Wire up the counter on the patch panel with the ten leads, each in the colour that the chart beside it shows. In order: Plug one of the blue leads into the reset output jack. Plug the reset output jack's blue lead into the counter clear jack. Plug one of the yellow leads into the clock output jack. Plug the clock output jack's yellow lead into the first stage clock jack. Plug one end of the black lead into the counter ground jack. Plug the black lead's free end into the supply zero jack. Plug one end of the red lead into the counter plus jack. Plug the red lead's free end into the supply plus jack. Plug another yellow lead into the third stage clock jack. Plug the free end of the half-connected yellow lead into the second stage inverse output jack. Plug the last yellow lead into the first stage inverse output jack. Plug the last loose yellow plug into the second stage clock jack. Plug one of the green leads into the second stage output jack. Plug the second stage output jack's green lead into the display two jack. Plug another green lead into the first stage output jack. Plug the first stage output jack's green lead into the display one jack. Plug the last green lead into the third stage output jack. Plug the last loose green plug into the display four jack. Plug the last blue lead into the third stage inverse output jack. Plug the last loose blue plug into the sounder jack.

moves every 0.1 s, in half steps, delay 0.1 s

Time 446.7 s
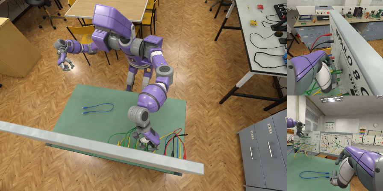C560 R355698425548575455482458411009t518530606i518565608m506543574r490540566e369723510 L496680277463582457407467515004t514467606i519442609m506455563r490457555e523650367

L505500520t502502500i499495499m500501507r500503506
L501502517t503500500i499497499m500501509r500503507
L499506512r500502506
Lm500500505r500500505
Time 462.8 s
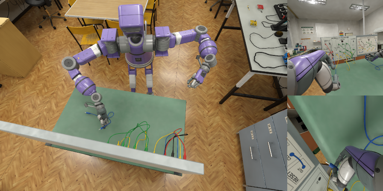C560 R426727318545487411499599485000t520536606i519555608m507545563r490543556e367675418 L568697381438575478519542589010t518471606i518436608m507457574r490460566e603675486

R559480437516444500500
R555480441518456504500
R551480447516468504500e579464429
R543486455514476504500e563492449
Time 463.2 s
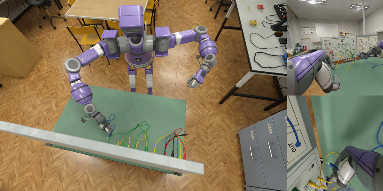C560 R440724306575496434502600496000t520536606i519555608m507545563r490543556e381662401 L568697381438575478519542589010t518471606i518436608m507457574r490460566e603676486

R521494458e544516463
R501496458502496502500e528524478
R492504470
R494502480t501519488i504482486m500500499
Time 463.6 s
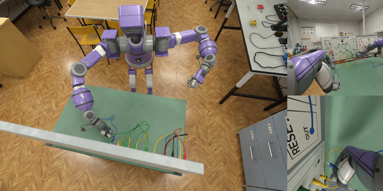C560 R444723297580500440501600501000t520536606i519555608m507545563r490543556e391664393 L568697381438575478519542589010t518471606i518436608m507457574r490460566e603676486

R498500488t500515492i503485490m500500498r500501498
R498500494t500510495i502489493e500510498
Rr500500499
Rm500500501r500500501
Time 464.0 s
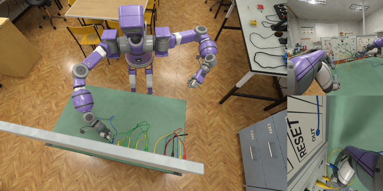C560 R443723295580500440500600501000t518535607i521555608m507545561r490544554e393666391 L568697381438575478519542589010t518471606i518436608m507457574r490460566e603676486

hold
hold
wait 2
Rt503511494r500499500
hold
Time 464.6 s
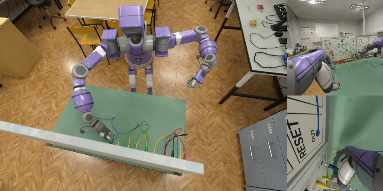C560 R443723295580500440501600501000t517535607i523555608m507545562r490544555e393666392 L568697381438575478519542589010t518471606i518436608m507457574r490460566e603676486

R502500498
R506504496
R510508492i498489492
R512508490e512516490
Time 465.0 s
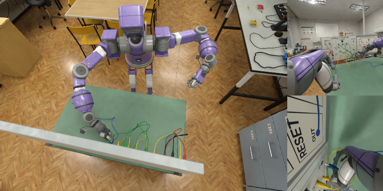C560 R444723295580500440501600501000t518535607i523555608m507545562r490543555e393667391 L568697381438575478519542589010t518471606i518436608m507457574r490460566e603676486

R512508488e512516494
R514510490t503511494i502490494e514514492
R514510490e514512492
R508506494e510508492
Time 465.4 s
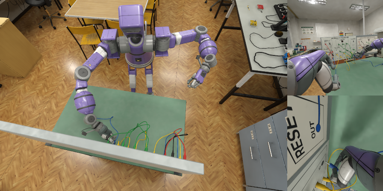C560 R446725293580500440501600501000t519535607i519555608m507545562r490543555e396670390 L568697381438575478519542589010t518471606i518436608m507457574r490460566e603676486

Re504502496
hold
hold
hold
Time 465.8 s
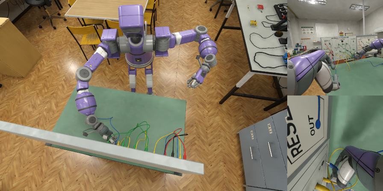C560 R447726292580500440501600501000t520535606i519555608m507545562r490543555e397671389 L568697381438575478519542589010t518471606i518436608m507457574r490460566e603676486

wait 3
R498496500
R496492502
R496490502
R496490504t500511494
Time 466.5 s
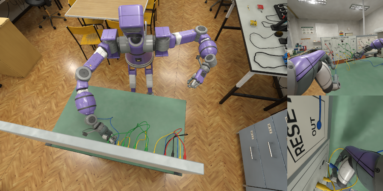C560 R447724292580500440501600501000t520535606i519555608m507545562r490543555e397670389 L568697381438575478519542589010t518471606i518436608m507457574r490460566e603676486

R494490504
R492488502
R494490502
R498494502
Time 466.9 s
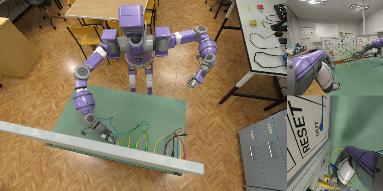C560 R445722293580500440501600501000t519535606i519555608m507545562r490543555e396668390 L568697381438575478519542589010t518471606i518436608m507457574r490460566e603676486

R500498500
hold
R500500500
hold
hold
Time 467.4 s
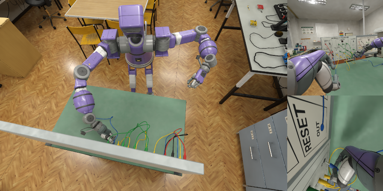C560 R445722293580500440501600501000t519535606i519555608m507545562r490543555e395668390 L568697381438575478519542589010t518471606i518436608m507457574r490460566e603676486

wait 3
R500502498
R498504496
hold
R498502496
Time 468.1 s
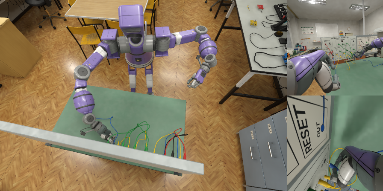C560 R445722292580500440501600501000t519535606i519555608m507545562r490543555e396668390 L568697381438575478519542589010t518471606i518436608m507457574r490460566e603676486

R498500496
R498500496
R498500496
R498500496
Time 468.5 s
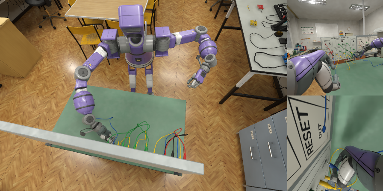C560 R445722292580500440501600501000t519535606i519555608m507545562r490543555e396669390 L568697381438575478519542589010t518471606i518436608m507457574r490460566e603676486

R496500496
hold
R498502500t500511494i502489493
hold
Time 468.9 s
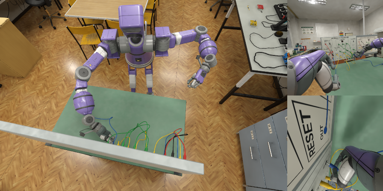C560 R444722291580500440501600501000t519535606i519556608m507545562r490543555e397669389 L568697381438575478519542589010t518471606i518436608m507457574r490460566e603676486

Ri502487492
R498496498498500500500t501514492i499484488
R498496498t502516490i500482486
Rt503516491i504484488
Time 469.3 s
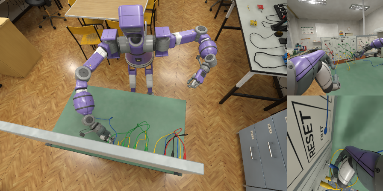C560 R444722291580500440501600501000t518535606i519555608m507545562r490543555e397670389 L568697381438575478519542589010t518471606i518436608m507457574r490460566e603676486

Rt502511494i503488492r500501500
Rt502510495i503489493
hold
hold
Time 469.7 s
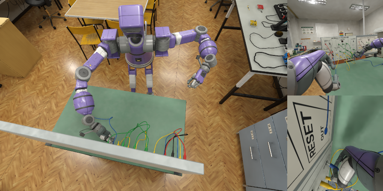C560 R444722291580500440501600501000t518535606i518555608m507545562r490544555e397670389 L568697381438575478519542589010t518471606i518436608m507457574r490460566e603676486

R496502500500502500500
R494502500
R492502500500502500500
R492502498500504500500
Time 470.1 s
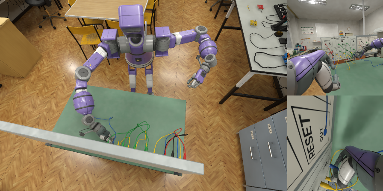C560 R443723291580500439501600501000t518535606i519555608m507545562r490544555e396670390 L568697381438575478519542589010t518471606i518436608m507457574r490460566e603676486

R492504498t502512494i503488491r500499500
R494502498t502514492i503486489
Rt502514493i503486490
Rt503512494i503487491
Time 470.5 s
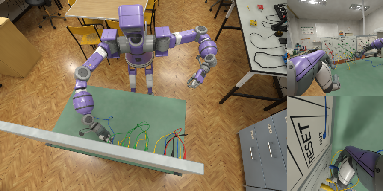C560 R442723291579500438501600501000t517535606i519556608m507545562r490543555e396670390 L568697381438575478519542589010t518471606i518436608m507457574r490460566e603676486

Rt503514492i503485489
R498500500t503516491i503483488
Rt503512494i503487491
Rt502510495i502489492
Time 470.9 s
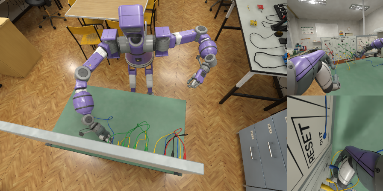C560 R442723291579500438501600501000t517535606i519556608m507545562r490543555e396670390 L568697381438575478519542589010t518471606i518436608m507457574r490460566e603676486

hold
Ri502488492
R498496494498504500500t502513493i500485489
R498498492498506500500t503515492i501483487
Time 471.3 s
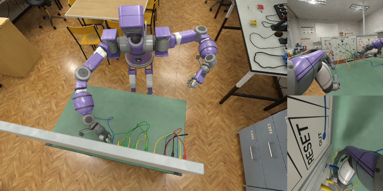C560 R442723291578500438501600501001t517535606i520556609m507545562r490543555e396670390 L568697381438575478519542589010t518471606i518436608m507457574r490460566e603676486

R498500488500508502500t503511495i503488492
R498502486500508502500t503513494i503486491
R498500490t504515492i504484489
Rt504517490i504482486
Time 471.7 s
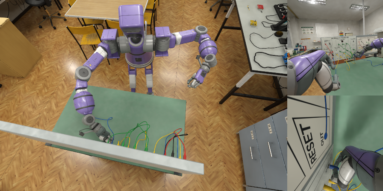C560 R442723289575500434500600500000t517535606i519556608m507545562r490543555e396670389 L568697381438575478519542589010t518471606i518436608m507457574r490460566e603676486

Rt504519489i505480485
Rt504522487i505479483
Rt503517491i504483488
R498500498t501505498i501494497
R500500502500500500500t500499500i500501500
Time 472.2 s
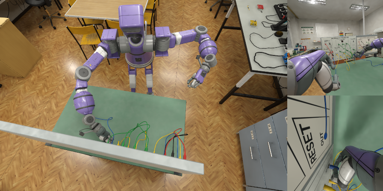C560 R442723289575500434500600500000t517535606i518556608m507545562r490543555e397669389 L568697381438575478519542589010t518471606i518436608m507457574r490460566e603676486

Rt500498500
R502500504t500497500i500502499
R504500508t501497500i500502500
R504500512t500496500i499504499
